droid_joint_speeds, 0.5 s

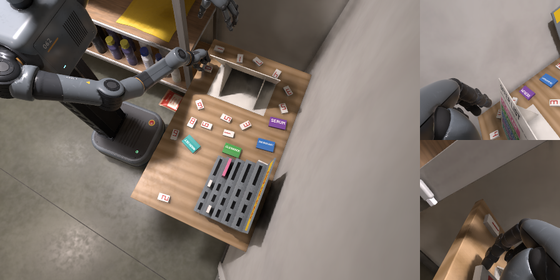R joints 68 -8 -102 56 22 -24 38, 496 314 39, 41 4 -91, 13 99 11, 14, tips 16 25 123, 25 66 124, 6 44 67, -13 40 59. L joints -19 140 28 116 105 -43 51, 571 258 431, 0 0 -100, -100 0 0, 96, tips 17 13 122, 29 -106 123, 6 -107 125, -18 -107 121. Torso joints 780. Base. Camera 802 -372 1145, -12 29 -95, 93 37 0

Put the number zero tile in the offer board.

[0.10, 0.30, -0.03, 0.47, -0.16, -0.23, 0.09, 1.00, 0.000, 0.000, 0.000, -0.002, -0.001, 0.000, 0.000, 0.002, -0.008, 0.000, 0.002, -0.004, 0.00, 0.01, 0.00, 0.00, 0.00, 0.00, 0.01, 0.00, 0.000, 0.000, 0.000, 0.000, 0.000, 0.000, 0.000, 0.000, 0.000, 0.000, 0.000, 0.000, 0.001, 0.000, 0.000, 0.000]
